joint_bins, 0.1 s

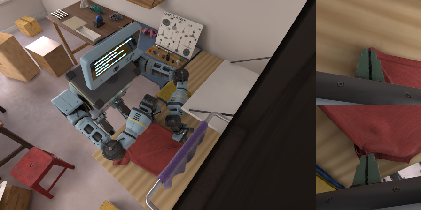R joints 116 8 -78 107 -89 99 -57, 378 47 891, -8 6 -99, -41 -91 -2, 2. L joints 118 19 -94 89 -124 79 -105, 637 74 824, 50 7 -86, 3 -100 -7, 2. Torso joints 331. Base. Camera 798 -365 1854, -38 44 -81, 79 62 -4

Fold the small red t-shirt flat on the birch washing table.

127 125 125 125 124 127 119 1 127 130 129 129 128 125 128 2 128 128 128 128
